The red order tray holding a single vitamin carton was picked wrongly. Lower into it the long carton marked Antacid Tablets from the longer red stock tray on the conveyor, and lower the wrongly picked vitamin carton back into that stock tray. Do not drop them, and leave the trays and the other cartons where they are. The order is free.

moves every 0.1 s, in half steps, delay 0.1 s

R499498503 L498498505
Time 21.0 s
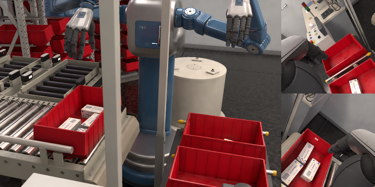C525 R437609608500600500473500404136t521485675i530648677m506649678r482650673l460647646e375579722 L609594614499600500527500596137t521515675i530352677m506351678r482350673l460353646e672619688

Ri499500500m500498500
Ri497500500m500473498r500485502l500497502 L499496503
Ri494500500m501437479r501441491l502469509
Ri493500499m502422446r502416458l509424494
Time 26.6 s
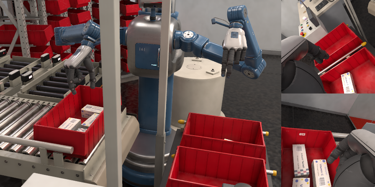C525 R434647582515597483423501437052t522515677i521615678m509562605r486557594l469556585e390617708 L609631614499600500527500596137t521516675i534352677m509351678r486443594l470444585e672656687

R494500455487536494500t500504500i499500500m500500501
R497502456488534496500i499504500m500500501r500500501
R497502456488534496500t500502500i500501500
R499504456487536499500
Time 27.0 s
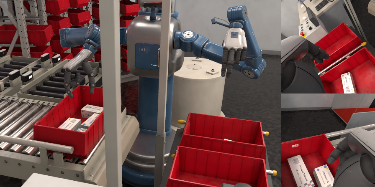C525 R433647572514595471409501459047t522519677i521613678m509562605r486557594l470556585e399617701 L609631614499600500527500596137t521516675i534352677m509351678r486443594l470444585e672656687

R499506456487536499500
R499508456485536499500
R497510456485536499500
R499514456485536501500
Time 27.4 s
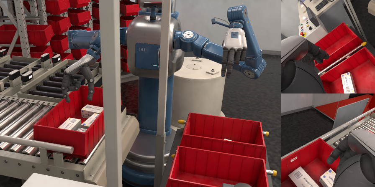C525 R433648562508592461402501481047t522519677i521613678m509562605r486557594l470556585e412617694 L609631614499600500527500596137t521516675i534352677m509351678r486443594l470444585e672656687

R499518456485534501500
R501524461486532503500
R499532468489528504500
R501536478491520503500
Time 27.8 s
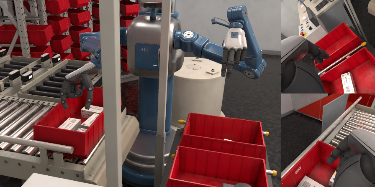C525 R432654550497588452400501508047t522519677i521613678m509562605r486557594l470556585e430619687 L609631614500600500527500596137t521516675i534352677m509351678r486443594l470444585e672656687

R500534489492512503500
R497522499496506501500
hold
hold
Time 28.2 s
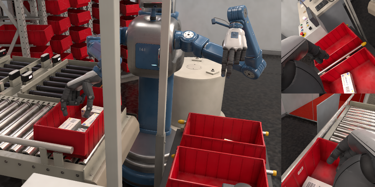C525 R431660547492586449401501516047t522519677i521613678m509562605r486557594l470556585e440623684 L609631614499600500527500596137t521516675i534352677m509351678r486443594l470444585e672656687

hold
hold
hold
hold
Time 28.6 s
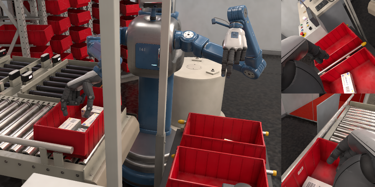C525 R432660547492586449401500516047t522519677i521613678m509562605r486557594l470556585e440623684 L609631614499600500527500596137t521516675i534352677m509351678r486443594l470444585e672656687

R497496510 L497496503
hold
hold
hold
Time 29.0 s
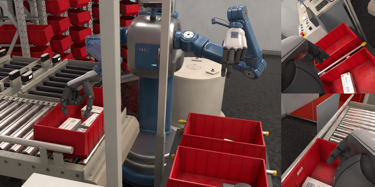C525 R431659548492586449401500516047t522519677i521613678m509562605r486557594l470556585e439623684 L609631614499600500527500596137t521516675i534352677m509351678r486443594l470444585e672656687

hold
R500518504
R501540502
R501568502
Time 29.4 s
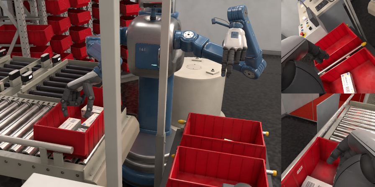C525 R432661548492586449401500516047t522519677i521613678m509562605r486557594l470556585e439624684 L609631614499600500527500596137t521516675i534352677m509351678r486443594l470444585e672656687

R501582502498502501500
R500592504
R498586505
R498570505
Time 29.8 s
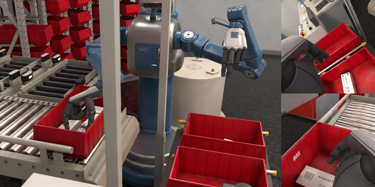C525 R432678547491586449401500517047t522519677i521613678m509562605r486557594l470556585e438633683 L609631614499600500527500596137t521516675i534352677m509351678r486443594l470444585e672656687

R498550505
R498534507
R498526507
R500514504
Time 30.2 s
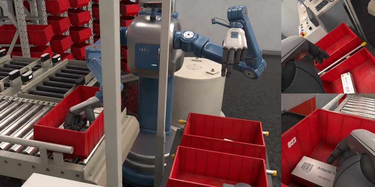C525 R432691547491585449401500517047t522519677i521613678m509562605r486557594l470556585e437639683 L609631614499600500527500596137t521516675i534352677m509351678r486443594l470444585e672656687

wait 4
Rl500500499
hold
hold
Rt500504500i500497500
Rt500507500i500493500
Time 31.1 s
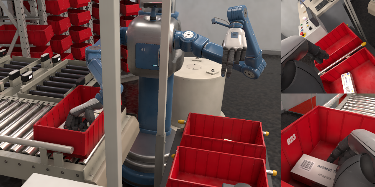C525 R432693547491586449401500517047t522519677i521613678m509562605r486557594l470556584e437640683 L609631614499600500527500596137t521516675i534352677m509351678r486443594l470444585e672656687

Rt500510500i500490500
Rt500502500i500498500
Rt500506499i500495499m500500498r500501498l500500498
Rt500509498i501491498m500499495r500500496l501500496
Rt500512498i501488498r500500496l501501496
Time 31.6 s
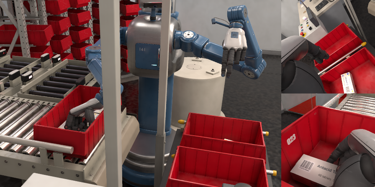C525 R432693547491586449401500517036t522526677i522606678m509562605r486557594l470556584e437640683 L609631614499600500527500596137t521516675i534352677m509351678r486443594l470444585e672656687

Rm500500495r500500496l501501496
Rm500500495r500500496l501501497
Rr500500496l501501497
Rm500500496r500501496l500501497
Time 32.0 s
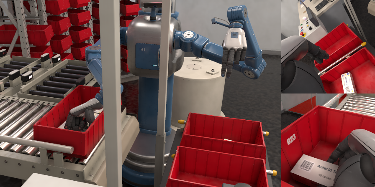C525 R432693547491586449401500517033t521528676i522605678m509561598r486557588l470557579e437640683 L609631614499600500527500596137t521516675i534352677m509351678r486443594l470444585e672656687

R498486505t501511499m500500496r500501496l500501497 L496496501498500501500t500497501i500504501m500503500
R498468505 L491496499494500502500t500493502i500507501m500507500e504496505
R500444504m500501496r500501496l500501497 L485496495492500503500t500490501i500509500m500510500e510494511
R500424504 L483496494491502503500t500489501i500506499m500511500e510494511
